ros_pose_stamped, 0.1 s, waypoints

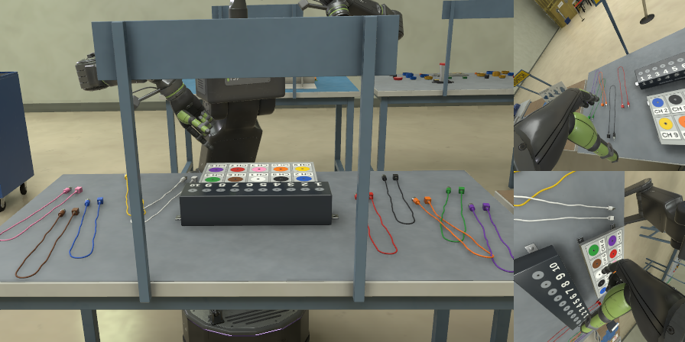R 496 -260 189, 63 48 -60, -76 27 -58, 72, tips 15 -12 123, 15 105 124, 6 43 74, -10 40 66, -22 39 60. L 451 161 345, 0 0 -100, -100 0 0, 96, tips 15 12 123, 21 -106 124, 4 -106 125, -13 -107 122, -28 -104 102. Base. Camera 1785 -620 530, -89 34 -31, 36 93 -2
right_pose: {position: {x: 0.4964, y: -0.2599, z: 0.1885}, orientation: {x: -0.601, y: 0.664, z: -0.038, w: 0.444}}
right_gripper: {position: 0.0716}
right_thumb: {thumb_x: 0.0151, thumb_y: -0.0123, thumb_z: 0.1230}
right_index: {index_x: 0.0151, index_y: 0.1054, index_z: 0.1237}
right_middle: {middle_x: 0.0057, middle_y: 0.0433, middle_z: 0.0740}
right_ring: {ring_x: -0.0098, ring_y: 0.0402, ring_z: 0.0659}
right_little: {little_x: -0.0216, little_y: 0.0387, little_z: 0.0599}
left_pose: {position: {x: 0.4512, y: 0.1611, z: 0.3449}, orientation: {x: 0.707, y: -0.707, z: -0.001, w: 0.001}}
left_gripper: {position: 0.0960}
left_thumb: {thumb_x: 0.0151, thumb_y: 0.0120, thumb_z: 0.1231}
left_index: {index_x: 0.0211, index_y: -0.1056, index_z: 0.1242}
left_middle: {middle_x: 0.0040, middle_y: -0.1062, middle_z: 0.1253}
left_ring: {ring_x: -0.0125, ring_y: -0.1069, ring_z: 0.1215}
left_little: {little_x: -0.0281, little_y: -0.1044, little_z: 0.1022}
base: {forward: 0.0000, left: 0.0000, turn_left: 0.000}

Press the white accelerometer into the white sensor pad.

right_pose: {position: {x: 0.4515, y: -0.2780, z: 0.1486}, orientation: {x: -0.379, y: 0.878, z: 0.020, w: 0.293}}
right_gripper: {position: 0.0725}
right_thumb: {thumb_x: 0.0149, thumb_y: -0.0120, thumb_z: 0.1231}
right_index: {index_x: 0.0159, index_y: 0.1056, index_z: 0.1242}
right_middle: {middle_x: 0.0057, middle_y: 0.0433, middle_z: 0.0739}
right_ring: {ring_x: -0.0099, ring_y: 0.0407, ring_z: 0.0664}
right_little: {little_x: -0.0212, little_y: 0.0388, little_z: 0.0615}
left_pose: {position: {x: 0.4517, y: 0.1619, z: 0.3450}, orientation: {x: 0.707, y: -0.707, z: 0.000, w: 0.001}}
base: {forward: 0.0001, left: 0.0001, turn_left: 0.000}
